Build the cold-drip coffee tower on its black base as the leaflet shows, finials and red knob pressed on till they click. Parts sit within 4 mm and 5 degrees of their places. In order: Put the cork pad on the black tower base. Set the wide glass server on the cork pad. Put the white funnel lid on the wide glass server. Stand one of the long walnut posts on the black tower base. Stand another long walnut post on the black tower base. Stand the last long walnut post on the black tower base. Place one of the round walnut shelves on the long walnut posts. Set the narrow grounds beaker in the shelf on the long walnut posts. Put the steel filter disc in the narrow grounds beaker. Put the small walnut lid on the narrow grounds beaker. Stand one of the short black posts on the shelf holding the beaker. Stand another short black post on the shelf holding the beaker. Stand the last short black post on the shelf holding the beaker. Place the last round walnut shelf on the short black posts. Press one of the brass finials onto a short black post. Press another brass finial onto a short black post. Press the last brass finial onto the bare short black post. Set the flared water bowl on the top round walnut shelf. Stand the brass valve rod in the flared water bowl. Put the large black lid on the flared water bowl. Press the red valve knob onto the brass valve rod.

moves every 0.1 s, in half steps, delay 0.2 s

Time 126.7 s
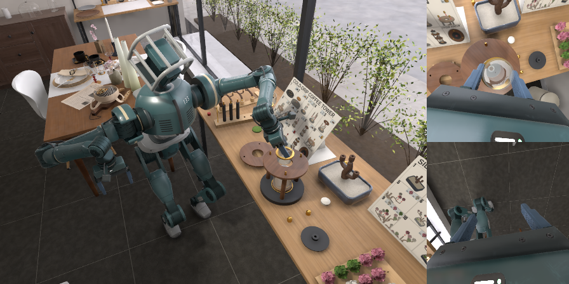C541 R389711432500600500412500452097e322682454 L562698462547588498495500400058e546654537

L509522511e501492513
L504520507e500494507
L502514503
L501506502
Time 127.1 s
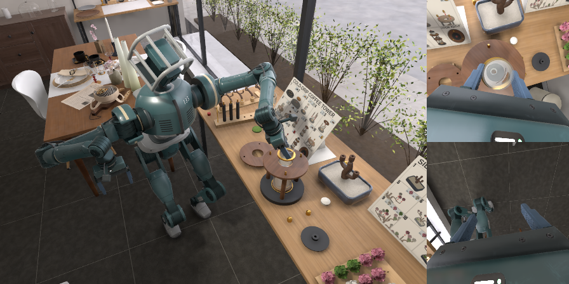C541 R389711432500600500412500452097e322682454 L564703465547588498495500400058e546652540

L500502500
hold
hold
L500506500
L500514500
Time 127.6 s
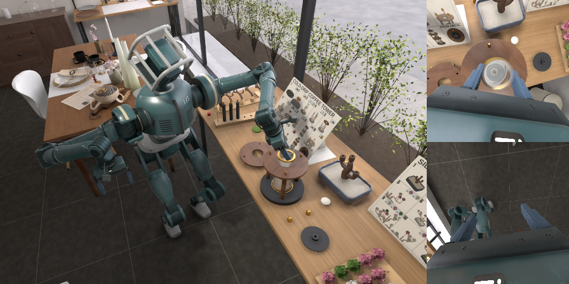C541 R389711432500600500412500452097e322682454 L564704465547588498495500400058e546652540

L500524500
L498530501
L498530501
L500524500
